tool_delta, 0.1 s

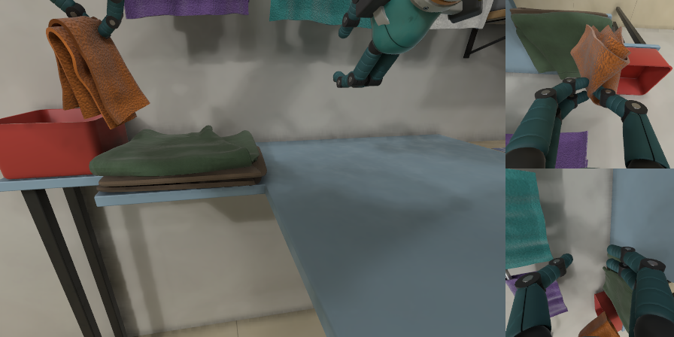R 143 -24 397, -12 34 93, 5 94 -34, 50, tips 0 -34 145, 12 33 146, -12 33 147. L -219 -61 386, -6 89 45, -99 1 -15, 3, tips 0 12 144, 12 -9 145, -12 -7 146. Base. Head -8 23. Camera 980, 0 39 92, 100 0 0

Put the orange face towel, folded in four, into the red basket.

R501500500500500500501t500500500i500500500m500500500 L500499500500500500497t500474485i500520490m500522489 B500520500
